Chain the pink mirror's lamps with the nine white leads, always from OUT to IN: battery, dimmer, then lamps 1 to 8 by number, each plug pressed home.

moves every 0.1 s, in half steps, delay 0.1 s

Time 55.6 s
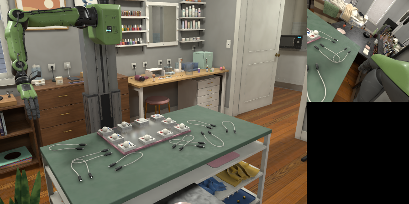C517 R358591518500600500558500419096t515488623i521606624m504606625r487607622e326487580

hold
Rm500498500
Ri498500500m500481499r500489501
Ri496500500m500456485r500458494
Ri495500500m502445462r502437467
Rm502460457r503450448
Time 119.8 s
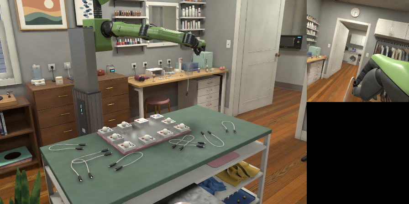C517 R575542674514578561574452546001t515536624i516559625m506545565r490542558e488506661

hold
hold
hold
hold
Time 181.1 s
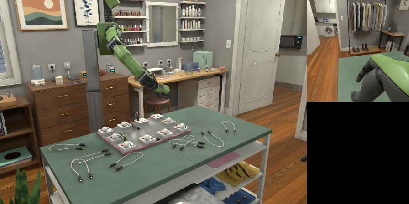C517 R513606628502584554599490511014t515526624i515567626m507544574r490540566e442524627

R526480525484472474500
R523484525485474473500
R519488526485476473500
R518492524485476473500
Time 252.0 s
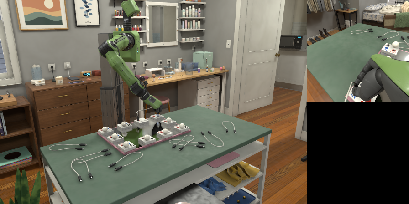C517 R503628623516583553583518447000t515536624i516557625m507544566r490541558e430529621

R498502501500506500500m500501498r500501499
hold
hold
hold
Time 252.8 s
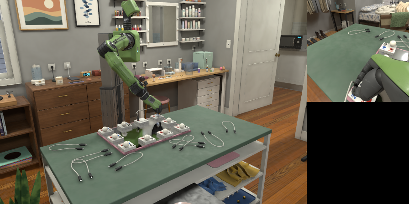C517 R504629623519583553580517443000t516536624i516557625m507545563r490543556e429530621

R499504498
hold
hold
R494506499498502501500t501520492i504479491
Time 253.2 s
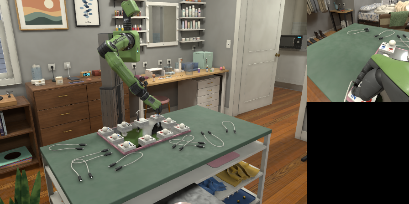C517 R504629623520583553580518442000t516536624i516557625m507545563r490543555e429530621

R492510499498504501500t501521492i504478491
Rt501522491i504478490
hold
hold
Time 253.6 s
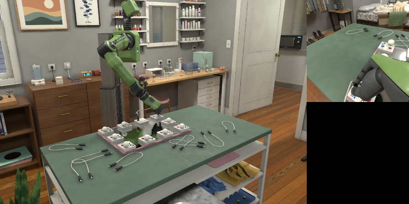C517 R503629623520583552579518441000t517536624i517557625m507545563r490543555e428530621

hold
R494508499500504500500t501524490i503476489
R493510498500506500500i503475488
R492510499498508501500t501525490
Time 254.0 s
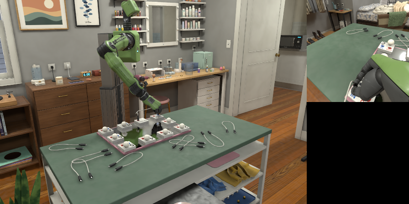C517 R503629623521583552578518441000t517536624i517557625m507545563r490543555e428531621

R493510501500508503500
R496508501501506502500
hold
hold
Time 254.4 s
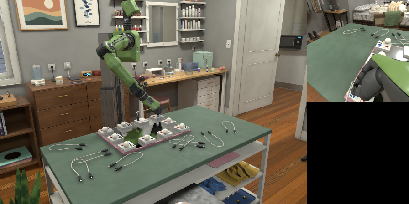C517 R503630623523583551575518437000t516536624i516556625m507545563r490543555e427531622

hold
R494508499498506501500
R493510501498510501500
hold
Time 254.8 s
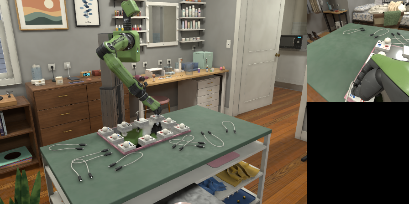C517 R503630623524583551574518436000t516535624i517556625m507545563r490543555e426532622

R494510499501504502500
hold
hold
R497504500
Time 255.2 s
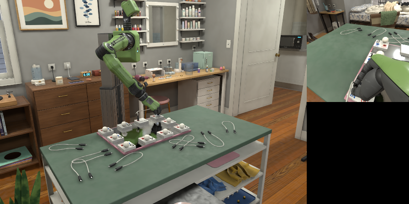C517 R503631623526583550572518433001t516535624i517555625m507545563r490543555e425533622

R499500498501498502500t502520492i503482492
Rt501507498i501494498
R499502498501500502500t500499500i499501500
R500500500t499498500i497502500
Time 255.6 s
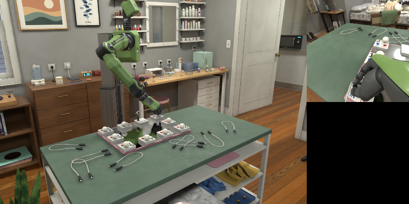C517 R503631622525582551573518434002t517533625i519556625m507545563r490543555e426532622

Rt500498500i499504500
Rt500497500i499504500
R500500500t500495499i499507500m500498503r500498504
Rt499497499m500499504r500497506
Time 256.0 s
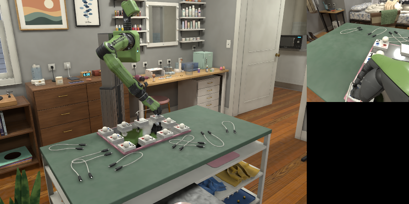C517 R503631622525582551572519434008t516530625i516560625m507545563r490543555e426532622

Rt499498500i499504500m500499507r500498507
Rm500500504r500499506
R500498500503498500500r500500504
R498490494510492500500t500501500m499500502r500500503
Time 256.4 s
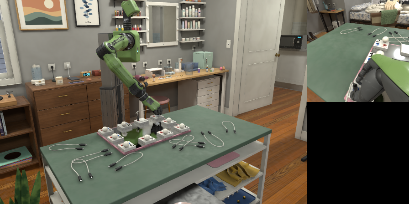C517 R503631623525582551572519434012t515527624i515565625m507544570r490540564e426532622

R497480487518486500500
R492466475526480497500m500500502
R490454466526478494500m500500502
R506448466510476490500m500500502
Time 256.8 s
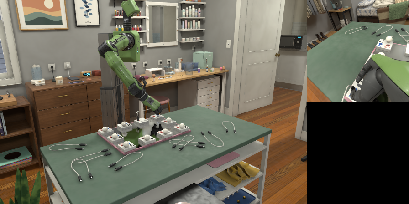C517 R502625619520574564579526445012t515528624i515566625m506543572r490540566e429529621

R527450473492476484500m500500502
R543450477481476480500m500500502
R548448476477478478500
R548446473474480478500
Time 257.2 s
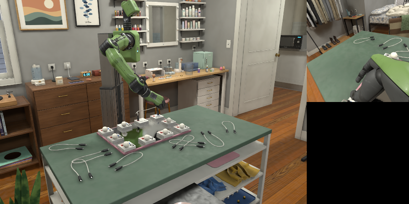C517 R507615613518576563590514458011t515528624i515566625m506543574r490540566e432527620

R548446470472482479500
R548446468471484480500
R544448466469488479500
R541452461468490480500
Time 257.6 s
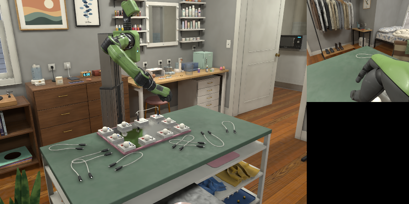C517 R517604606522585549595493470011t515528624i515566625m506543574r490540566e435524620

R535458458466492484500
R531462456464494485500
R527468454464498485500
R522472451463500487500
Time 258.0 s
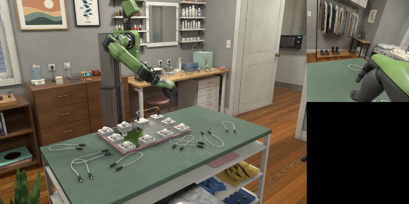C517 R525596597530591528595475479011t515528624i515566625m506543574r490540566e435521620

R519474448463502489500
R515474446462504492500
R512476446462504492500
R509478445462506495500
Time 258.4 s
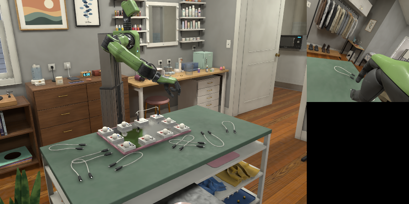C517 R528590585536593503592464485011t515528624i515566625m506543574r490540566e435521620

R507480445461508496500
R502480443462510498500
R500480443463510499500
R497478443463512502500
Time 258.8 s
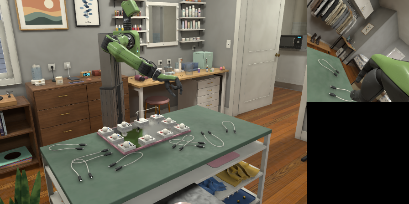C517 R529586572538590476591459491011t515528624i515566625m506543574r490540566e434522620

R494478445463512502500
R489478446463514505500
R485480447464516507500
R481478448464516507500
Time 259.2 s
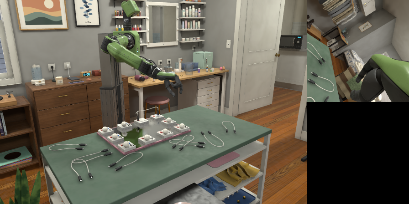C517 R527581559532581451591460493011t515528624i515566625m506543574r490540566e433523620

R479478453465516508500
R477478454466516512500
R475478454466518512500
R471476456467520514500
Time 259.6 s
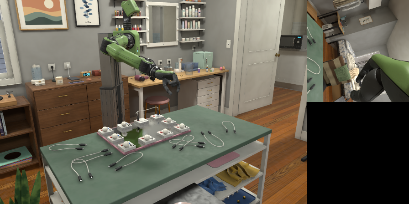C517 R522576549519568429593465492011t515528624i515566625m506543574r490540566e432525620

R468478459470520514500
R467476463470520517500
R463478465471520519500
R460482468474522522500
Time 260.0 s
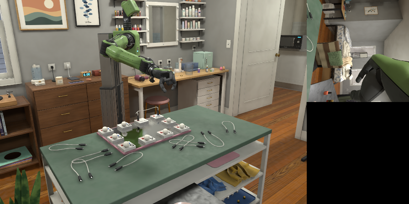C517 R515571540502553415595473485011t515528624i515566625m506543574r490540566e431528621

R457484470477522522500
R462490477481520521500
R472492482486516517500
R484498490493510511500
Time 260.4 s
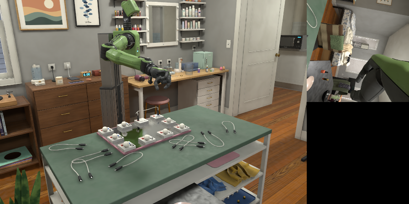C517 R506568534482538409595484475011t515528624i515566625m506543574r490540566e430533621

hold
R500496500498500501500
hold
hold
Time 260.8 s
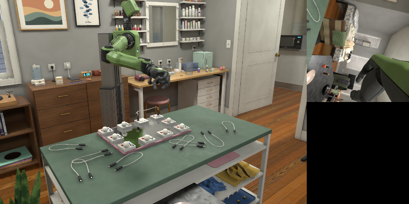C517 R504567533478536409595487472011t515528624i515566625m506543574r490540566e431537622

R500508500e500504500
R500520500e500516500
R500534500e500532500
R501544502e500546500
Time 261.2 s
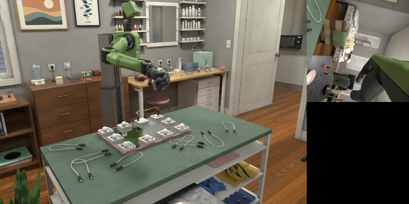C517 R504570533478535409595487472011t515528624i515566625m506543574r490540566e431538621

R500556500e500562503
R500558500e501564502
R500554500e501558502
R500550503e500552500
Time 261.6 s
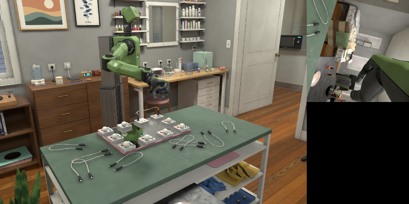C517 R504581533478536409595487472011t515528624i515566625m506543574r490540566e431550622

R498546501e500546500
R498546501e500546500
R500548500e500550500
R501550502e500550500
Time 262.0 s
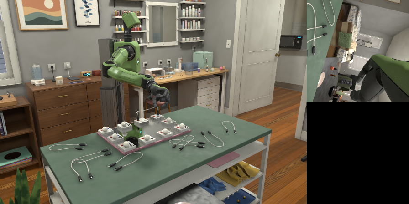C517 R504591533478536409595488472011t515528624i515566625m506543574r490540566e431559622

R500548500e500548500
R498542501e499540498
R498534501e497526497
R501520502e499516498
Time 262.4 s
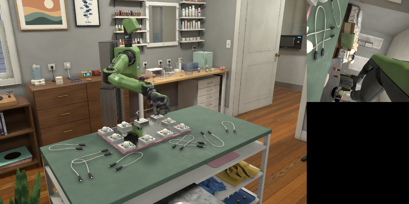C517 R504601533478536409595487472011t515528624i515566625m506543574r490540566e431569622

R501508502
hold
hold
hold
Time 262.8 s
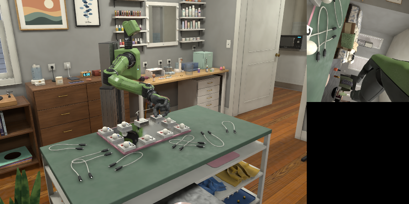C517 R504602533478535409595487472011t515528624i515566625m506543574r490540566e431571621

hold
B500500502
B500500508
B500500519
B500500530
R504500502 B500500541
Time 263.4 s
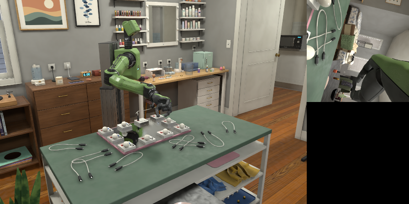C517 R509602534481536409596487475011t515528624i515566625m506543574r490540566e433571621

B500500550
R503500503 B500500560
R503500503 B500500567
B500500573
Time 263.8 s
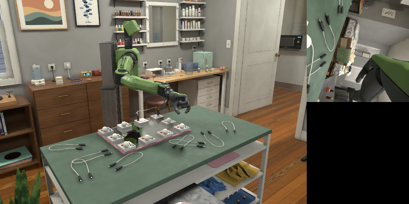C517 R538603546493535407598487488011t515528624i515566625m506543574r490540566e451572622

B501500578
R501498502 B501500582
B501500585
B501500585
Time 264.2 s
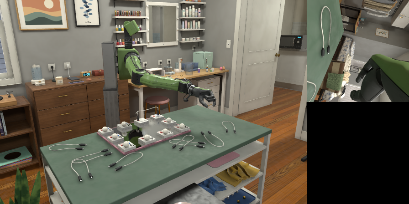C517 R580603573513535407599487509011t515528624i515566625m506543574r490540566e478573629

B501500583
B501500580
B501500577
B502499570
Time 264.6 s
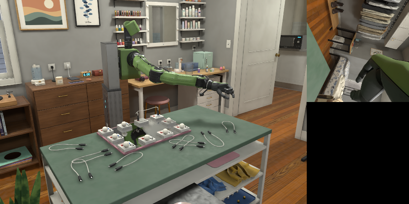C517 R617603613535535413594487532011t515528624i515566625m506543574r490540566e506573642

B501499564
B501499556
R499500498 B501499546
R497498497 B501499535
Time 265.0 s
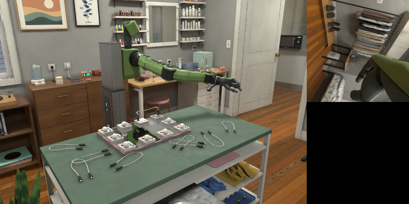C517 R640603649551535421586487549011t515528624i515566625m506543574r490540566e524573657

B501499525
R499498498 B501499514
R497500497 B503499501
B509499490
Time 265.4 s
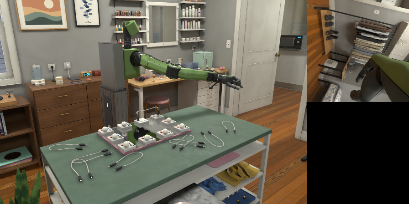C517 R647603665556535425582487556011t515528624i515566625m506543574r490540566e531572664

B518499478
R503502500 B527499470
R504502499 B536498463
R502502499 B544498455
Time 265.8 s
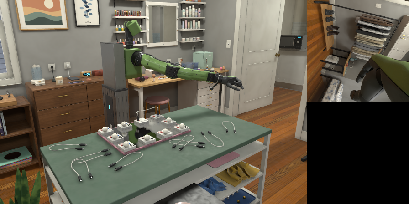C517 R645602653551535422586487550011t515528624i515566625m506543574r490540566e530571661

B551498447
B557497439
R500502500 B561497431
B565496425
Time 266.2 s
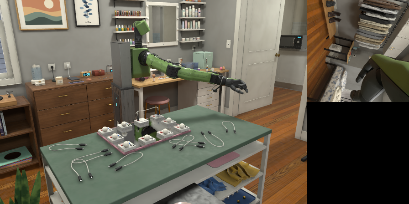C517 R643602631537535414593487535011t515528624i515566625m506543574r490540566e532570657

R499500498 B566496423
R499500498500502500500 B567496420
B565496422
B563496423
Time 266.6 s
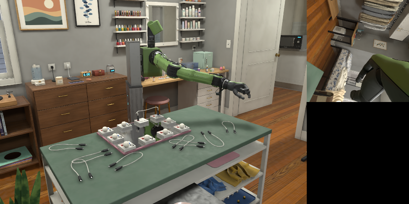C517 R634602600517535408598487513011t515528624i515566625m506543574r490540566e532569652

B559497428
B554497434
B548498442
R498498501 B541498449
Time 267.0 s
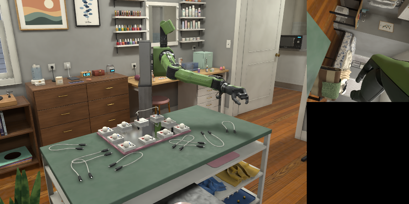C517 R620603575497536407599487492011t515528624i515566625m506543574r490540566e530570647

B532499461
B523499471
R500498503 B514500484
R503498503500498500500
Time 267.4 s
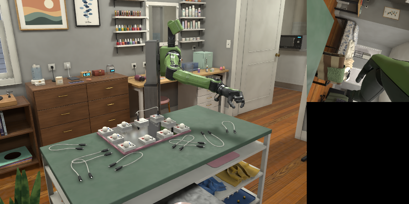C517 R609603562485536408597487479011t515528624i515566625m506543574r490540566e528570644

hold
hold
hold
hold
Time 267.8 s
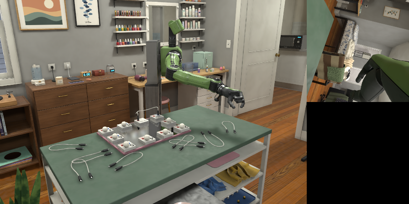C517 R609602561485536408597487480011t515528624i515566625m506543574r490540566e529571644

hold
hold
hold
hold
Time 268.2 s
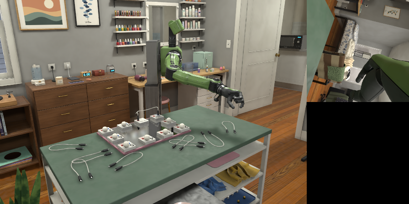C517 R608603561485536408597487479011t515528624i515566625m506543574r490540566e528571644

hold
R488532510506502501500
R477564519513504503500
R472582526515502503500
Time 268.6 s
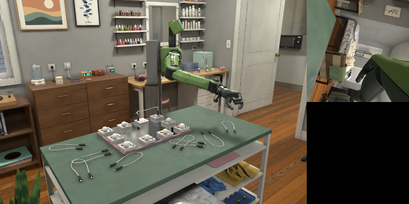C517 R606607562484538409597488478011t515528624i515566625m506543574r490540566e528570644

R475582523517502502500
R477576522517500499500
R478568521516500497500
R484548516512498498500
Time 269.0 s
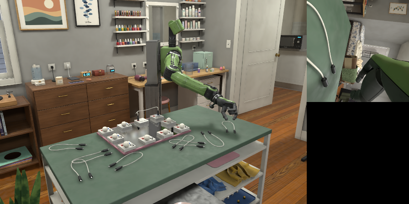C517 R602623567483548414597491476011t515528624i515566625m506543574r490540566e526571645

R487534513509500498500
R492514506504500499500
R497504503
hold
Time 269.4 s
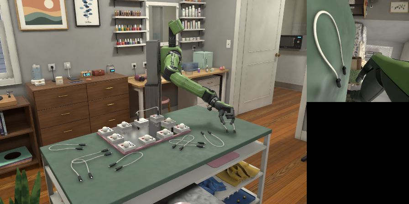C517 R600629569484552416597491476011t515528624i515566625m506543574r490540566e525572645

hold
hold
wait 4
R495530504506494501500t500501500
R492560509510490500500t500506499i500496499m500500499r500500499
